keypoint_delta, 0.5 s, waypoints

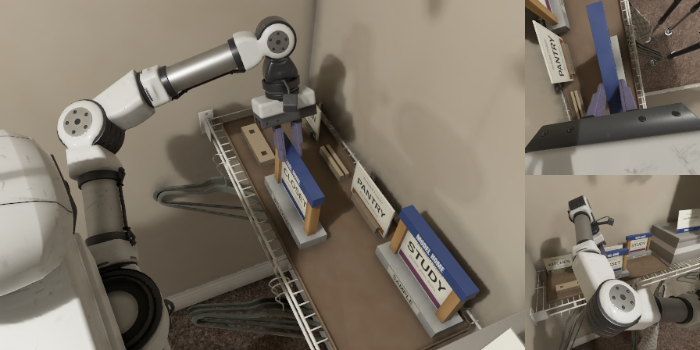R 56 636 598, 15 93 -35, -93 1 -38, 23. Base. Camera 1833, 0 76 65, 100 0 0

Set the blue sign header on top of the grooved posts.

R500512500478500491521500508 B500500500
